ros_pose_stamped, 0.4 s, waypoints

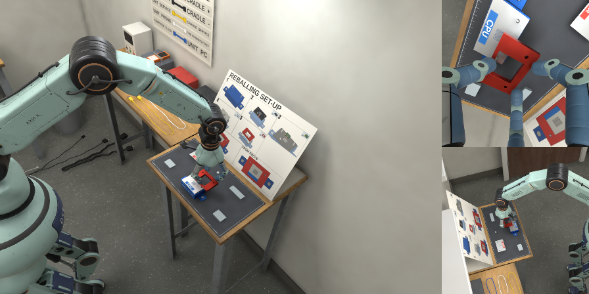R 563 -27 69, -1 -1 -100, 92 38 -1, 50, tips 0 -36 146, 26 18 145, -25 17 145. Base. Camera 328 -696 939, 26 65 -72, 95 -32 6
pose: {position: {x: 0.5634, y: -0.0272, z: 0.0695}, orientation: {x: -0.555, y: -0.832, z: 0.007, w: 0.001}}
gripper: {position: 0.0495}
thumb: {thumb_x: 0.0000, thumb_y: -0.0364, thumb_z: 0.1460}
index: {index_x: 0.0259, index_y: 0.0176, index_z: 0.1451}
middle: {middle_x: -0.0251, middle_y: 0.0173, middle_z: 0.1450}
base: {forward: 0.0000, left: 0.0000, turn_left: 0.000}

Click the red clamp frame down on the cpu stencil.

pose: {position: {x: 0.5265, y: -0.0132, z: 0.0693}, orientation: {x: -0.559, y: -0.829, z: 0.009, w: 0.007}}
gripper: {position: 0.0346}
thumb: {thumb_x: 0.0000, thumb_y: -0.0299, thumb_z: 0.1445}
index: {index_x: 0.0232, index_y: 0.0132, index_z: 0.1440}
middle: {middle_x: -0.0224, middle_y: 0.0127, middle_z: 0.1443}
base: {forward: -0.0001, left: 0.0000, turn_left: 0.000}
